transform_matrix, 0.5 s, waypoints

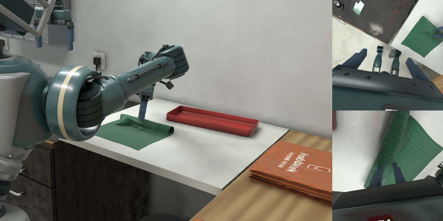R 534 -204 46, -19 7 -98, -91 -38 15, 29. L 428 83 298, 0 0 -100, 0 -100 0, 110. Base. Camera -761 -656 509, 92 25 -30, 28 -96 5
right matrix: 0.362 -0.912 -0.193 0.534 -0.921 -0.381 0.074 -0.204 -0.141 0.151 -0.978 0.046; gripper: 0.029
left matrix: 1.000 0.000 0.002 0.428 0.000 -1.000 -0.001 0.083 0.002 0.001 -1.000 0.298; gripper: 0.110
base: 0.000 0.000 0.000

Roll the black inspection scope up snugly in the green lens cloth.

right matrix: 0.374 -0.927 0.034 0.585 -0.927 -0.375 -0.015 -0.223 0.027 -0.026 -0.999 0.036; gripper: 0.025
left matrix: 1.000 0.000 0.000 0.429 0.000 -1.000 0.000 0.083 0.000 0.000 -1.000 0.297
